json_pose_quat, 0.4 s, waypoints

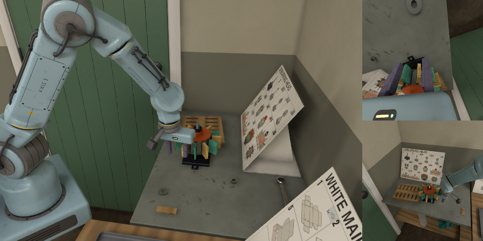R 458 -144 107, 6 4 -100, -57 82 0, 43. Camera 63 -749 606, 52 71 -47, 81 -59 -1
{"arm": {"position": [0.458, -0.144, 0.107], "rotation": [0.036, -0.297, 0.954, 0.009], "gripper": 0.043}}

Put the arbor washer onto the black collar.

{"arm": {"position": [0.387, -0.170, 0.057], "rotation": [0.002, -0.292, 0.956, 0.001], "gripper": 0.046}}
